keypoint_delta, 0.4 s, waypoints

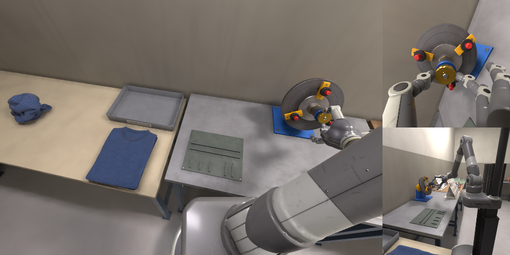R 567 575 463, 18 42 89, 16 88 -45, 43, tips 0 -36 176, 30 98 174, 0 30 177, -30 97 175. Base. Head 0 54. Camera 1694, 0 81 59, 100 0 0

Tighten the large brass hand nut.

R502501500538517483463481516t500508498i500496502m500492498r500498502 B500500500
